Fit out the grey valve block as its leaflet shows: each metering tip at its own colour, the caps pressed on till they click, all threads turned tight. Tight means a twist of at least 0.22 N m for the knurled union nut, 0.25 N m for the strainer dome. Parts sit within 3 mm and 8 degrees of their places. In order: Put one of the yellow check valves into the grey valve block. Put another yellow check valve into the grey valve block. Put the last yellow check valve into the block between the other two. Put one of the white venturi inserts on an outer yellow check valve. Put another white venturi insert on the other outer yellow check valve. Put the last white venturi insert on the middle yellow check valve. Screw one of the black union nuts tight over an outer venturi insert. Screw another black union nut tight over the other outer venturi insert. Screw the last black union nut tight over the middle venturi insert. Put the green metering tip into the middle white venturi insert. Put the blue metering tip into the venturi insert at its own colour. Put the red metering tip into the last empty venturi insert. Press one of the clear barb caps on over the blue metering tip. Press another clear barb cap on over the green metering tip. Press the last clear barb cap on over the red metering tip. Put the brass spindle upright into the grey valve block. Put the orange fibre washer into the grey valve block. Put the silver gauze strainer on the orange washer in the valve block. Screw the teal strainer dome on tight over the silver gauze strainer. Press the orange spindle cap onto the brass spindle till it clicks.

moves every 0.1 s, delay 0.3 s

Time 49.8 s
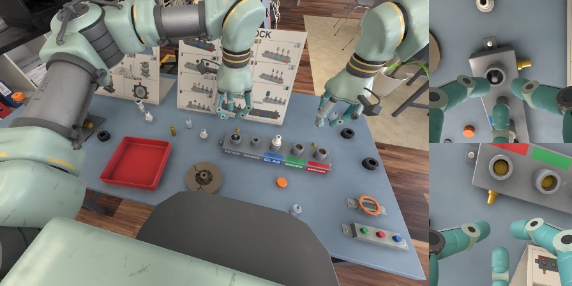C552 R575590339500600500410500544024t500480646i517510646m483510646e618541284 L508588345501600499493501600024t500520646i517490646m483490646e438535336 E514552

R413504509500482500500 L413508529
R414505509501481500500 L414510529501500501500
R414506508501481500500 L415513528
R415507508501481501500 L418516527
R416509508500482501500 L427517524
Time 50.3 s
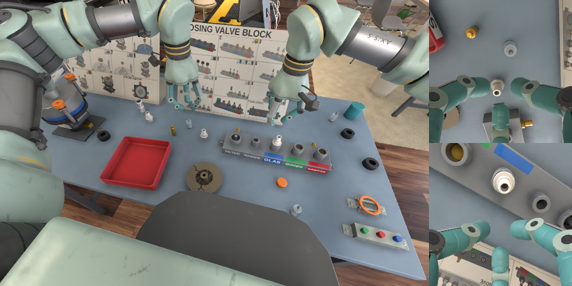C552 R541591343500600500402500521024t500480646i517510646m483510646e596541300 L474590357501600499493501600024t500520646i517490646m483490646e410536328 E514552

R419511508500482501500 L440518520
R428512507500484501500 L457518514
R440513505501486500500 L472516508
R457514503501490500500 L485511504
R472514502501493500500
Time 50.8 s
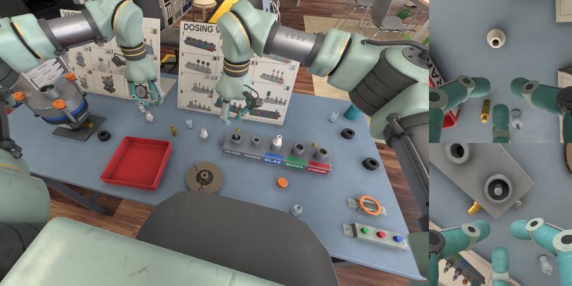C552 R509595347500600499400500496024t500480646i517510646m483510646e568541310 L444596368501600500493500600024t500520646i517490646m483490646e393539318 E514552

R485509501501496501500 L499501499
R494505500
hold
hold
hold
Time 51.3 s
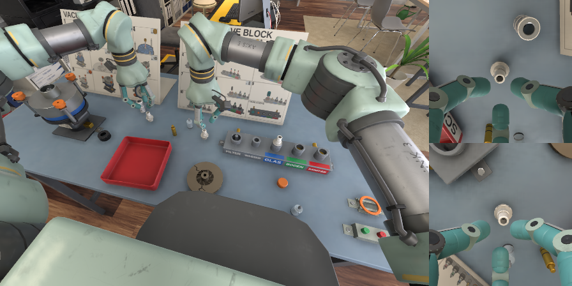C552 R491600349500600500402500482024t500480646i517510646m483510646e551544311 L437601370500600500493500600024t500520646i517490646m483490646e391542317 E514552

hold
hold
L502498499
L503498498
hold
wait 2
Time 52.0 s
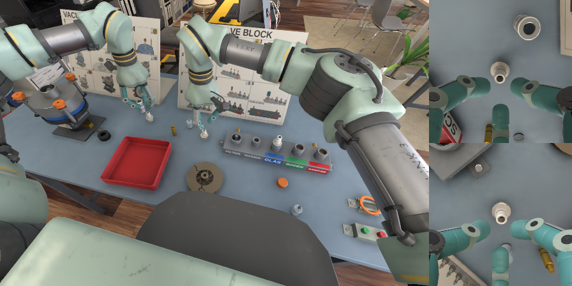C552 R491601349500600500402500481024t500480646i517510646m483510646e551545311 L437601370500600500493500600024t500520646i517490646m483490646e391542317 E514552

hold
R500504498 L501504499
R499510497 L501510499
R499518497 L500518499
R500523498 L500522499
R501522498 L500522498
R501519498 L501518498
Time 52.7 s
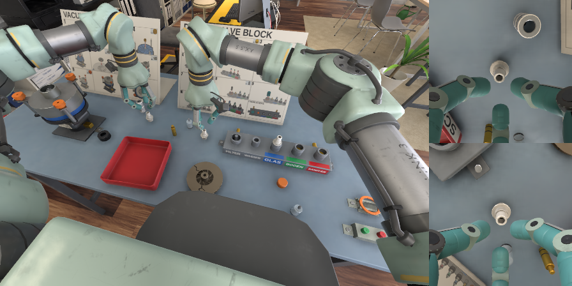C552 R490602349500600500402500481024t500480646i517510646m483510646e551545311 L437602370500600500493500600024t500520646i517490646m483490646e391542317 E514552

R501514498 L501513498
R501509498 L501509499
R501505498
L500502499
hold
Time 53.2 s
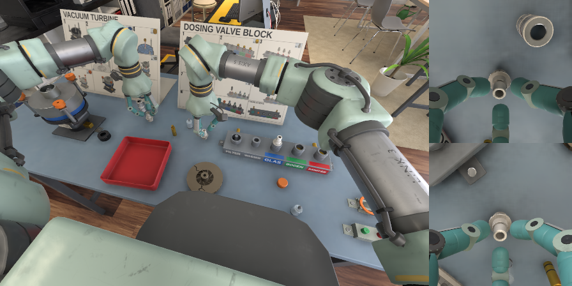C552 R490610348500600500402500481024t500480646i517510646m483510646e551551311 L437610370500600500493500600024t500520646i517490646m483490646e391546317 E514552

hold
hold
R501500499t500504500i497499500m503498500
Rt500505500i496498500m504498500
hold
Rt500505500i496498500m504498500
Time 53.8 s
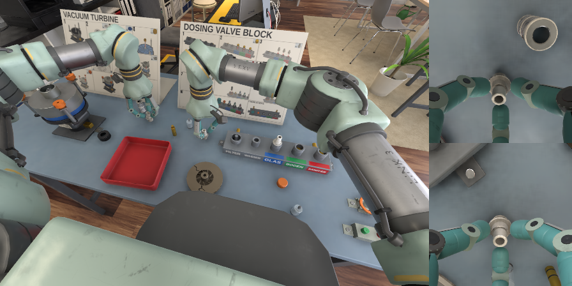C552 R490612348500600500402500481024t500480646i517510646m483510646e551552312 L437612370500600500493500600024t500520646i517490646m483490646e391547317 E514552

Rt500505500i496498500m504498500
Rt500502500i498499500m502499500
Rt500503498i495497497m505497497
Rt500507496i490494494m510494494
Rt500510494i487492492m513493492
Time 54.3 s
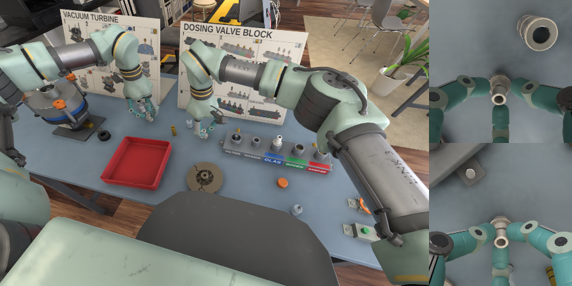C552 R490612349500600500402500481012t500487647i512507647m488507647e551552312 L437612370500600500493500600024t500520646i517490646m483490646e391547317 E514552

R501498498m512493493
R501492498t500509496m511494494
R502484498
R512474495
R524468492e522484500
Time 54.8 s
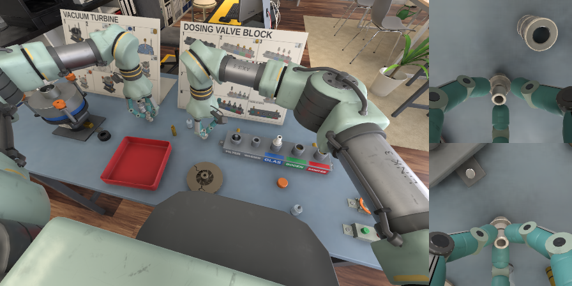C552 R490612349500600500402500481008t500488645i511507646m490506645e551552312 L437612370500600500493500600024t500520646i517490646m483490646e391547317 E514552

R543464487
R559463483
R571464479
R577466476
R580470475
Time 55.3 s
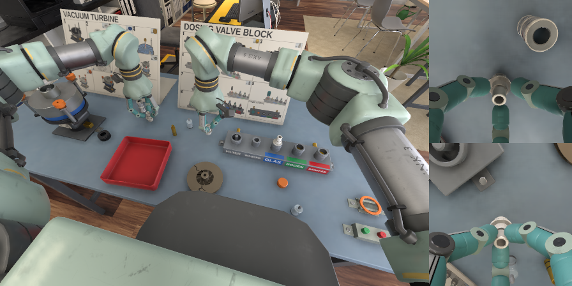C552 R496603347500600500402500481008t500488646i511507646m490506645e558547311 L437612370500600500493500600024t500520646i517490646m483490646e391547317 E514552

R581472475
R582475475
R583477475
R583480474
R584483474
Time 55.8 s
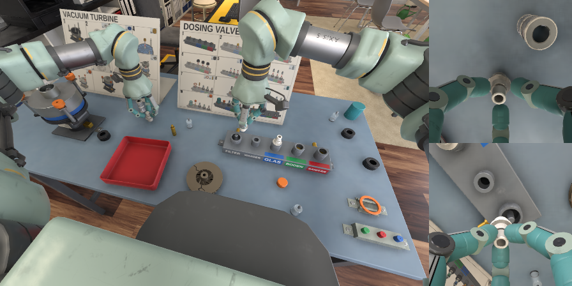C552 R524591339499600501402499481008t500488646i511507646m490506645e586539305 L437612370500600500493500600024t500520646i517490646m483490646e390547317 E514552

R583489474
R581495475
R572504478
R559511482
R540517487
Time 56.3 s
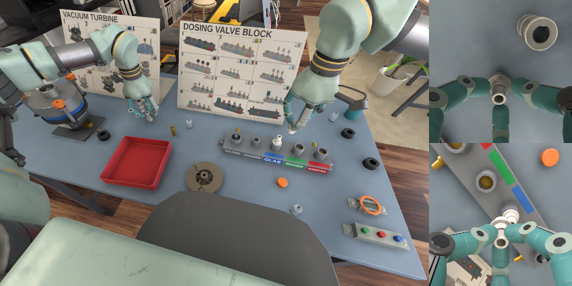C552 R556584330499600501402499481008t500488646i511507646m490506645e613534288 L437612370500600500493500600024t500520646i517490646m483490646e390547317 E514552

R524518492
R512513496
R505507498
hold
R500500498
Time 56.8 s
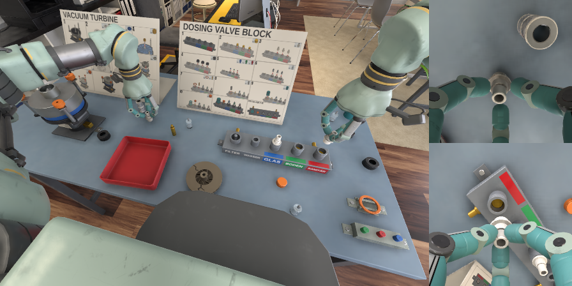C552 R578588324499600500402499481008t500488646i511507646m490506645e626537273 L437612370500600500493500600024t500520646i517490646m483490646e390547317 E514552

hold
hold
hold
R500506499
R500513499
R500519499
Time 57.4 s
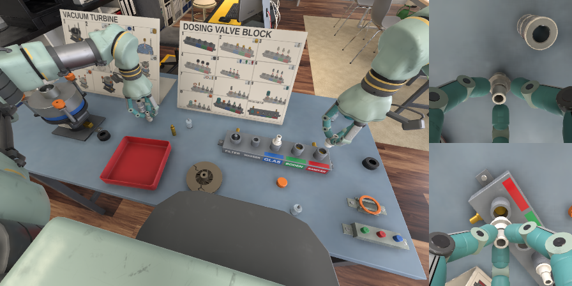C552 R579590324500600500402500481008t500488646i511507646m490506645e627538272 L437612370500600500493500600024t500520646i517490646m483490646e390547317 E514552

R501519499
R501516499t500509495i489492493m510494494
R501513499
R500510499
R500509499
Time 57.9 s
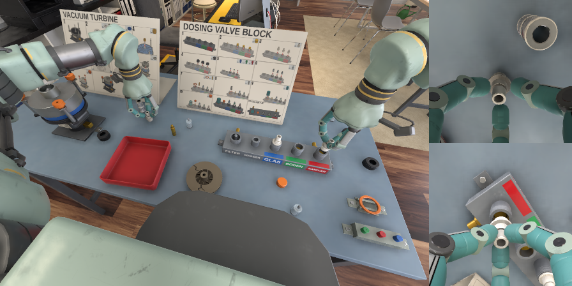C552 R579595324500600500402500481008t500488646i511507646m490506645e628541272 L437612370500600500493500600024t500520646i517490646m483490646e390547317 E514552

R500507499
R500505499
hold
hold
hold
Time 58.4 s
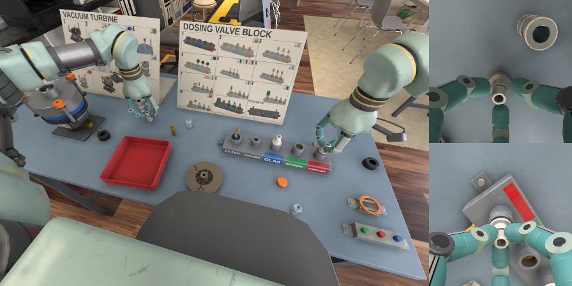C552 R579600324500600500402500481008t500488646i511506646m490506645e628544273 L437612370500600500493500600024t500520646i517490646m483490646e390547317 E514552

hold
Rt500505498i494496497m505497498 L500499498t500493500i496502500m504502500
Rt500499500i499500500m501500500 L500500498t500491500
R501498499t500498500i501501500m499501500 Lt500496500i496502500m504502500
R500496499t500498500i502501500m498501500 Lt500497500i496503500m504502500
R501491499t500497499i503502499m497502499 Li496503500m504502500
R502484498500498500500t500492500i507504500m493504500 Lt500498499i497502498m503502498
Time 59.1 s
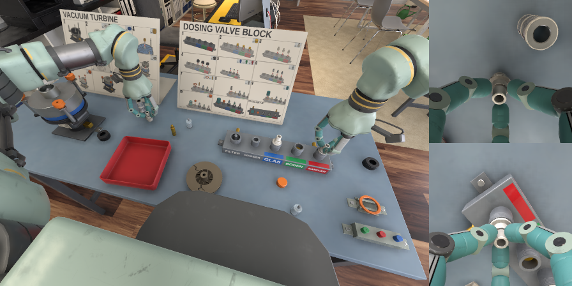C552 R579600324500600500402500481010t500488646i512507646m489506646e628544273 L437612370500600500493500600016t500514646i515491646m485491647e390547317 E514552

R510478498500487500500t500484501i514508501m485508501 Lt500494497i493504495m508504495
R522476497500474500500t500485501i513507501m486508501 Lt500490495i488507492m512507492
R539481495500459500500t500490500i509505500
R553489494500449500500 L501497499
R562499493500443500500t500498500 L501491499
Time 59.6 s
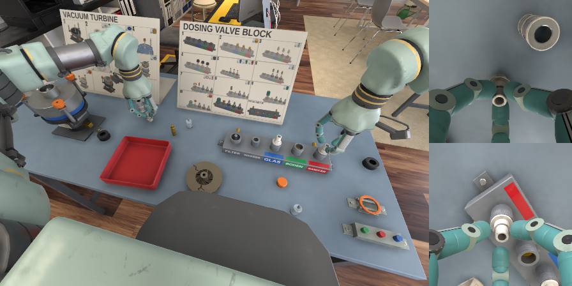C552 R580597324500600500402500478028t500477646i519511646m481511646e628542272 L437612370500600500493500600009t500512646i512494646m488494646e390547317 E514552

R566507493500440500500 L502483498
R565515493500440500500 L510474495
R561520493501441500500 L521468491
R552524494501447499500 L539465486
R541526495501454499500 L555466480500500501500
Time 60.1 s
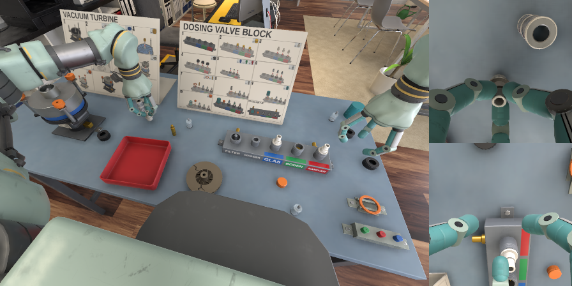C552 R599593322500600500434499424049t500467646i528516646m472516646e634537261 L437610370500600500493500600008t500511646i511494645m489494645e390547317 E514552

R528524496500465499500 L568469476
R516520497500475500500 L575473473
R508512498500485500500 L578477472
L579480471
R500501499 L579483471
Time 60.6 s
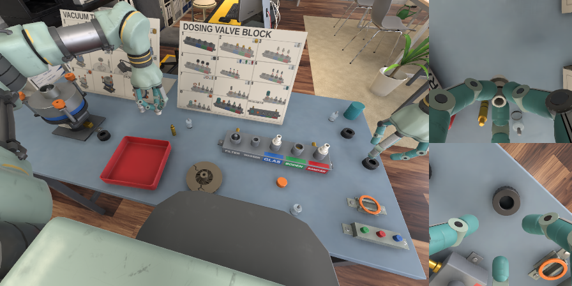C552 R618602321500600500497500400049t500467646i528516646m472516646e638540253 L451598365500600500493500600008t500511646i511494645m489494645e396541322 E514552

L579484471
L580486471
L580488471
L581489470
L580490470
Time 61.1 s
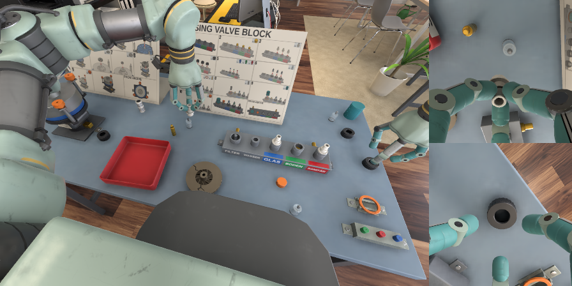C552 R620606320500600500510500401049t500467646i528516646m472516646e638541252 L482591355499600500493500600008t500511646i511494645m489494645e416536331 E514552

L580491471
L580492471t500491495i489505494m511506494
L580494471
L580496471
L579498471
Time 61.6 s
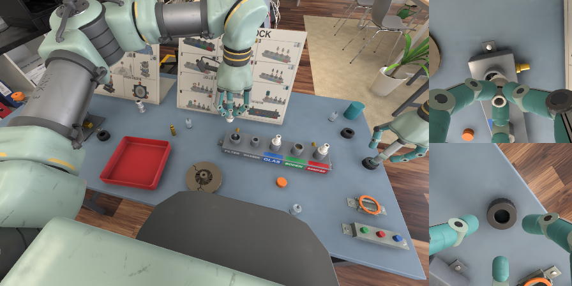C552 R620606320500600500510500401049t500467646i528516646m472516646e638541252 L514587344499600500493500600008t500511646i511494645m489494645e444534336 E514552

L577500471
L569504474
L558507478
L541509484
L527510489
